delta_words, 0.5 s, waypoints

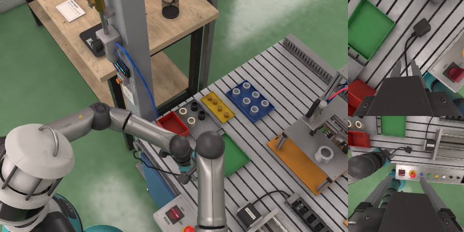R 80 977 350, 0 100 0, 59 0 -81, 80. L 68 1234 460, 26 97 -5, -17 0 -98, 26. Camera 1279, -1 87 50, 100 1 0

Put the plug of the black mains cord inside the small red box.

L right 8 down 33 near 3
